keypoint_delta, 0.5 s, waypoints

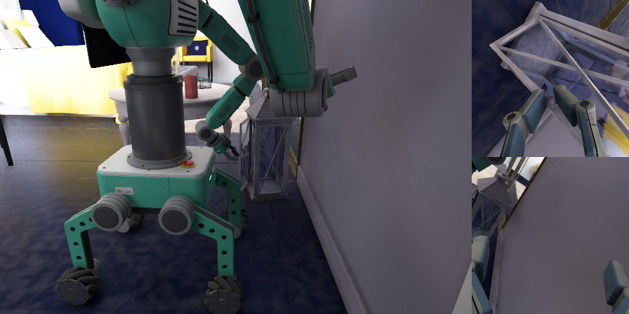R 180 90 649, 39 7 92, 85 -42 -33, 116. L 5 521 1314, 65 70 30, 26 -58 78, 11. Base. Camera 741, 0 37 93, 100 -1 0

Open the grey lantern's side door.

R500500500 L457488553500520457486515474 B500500500
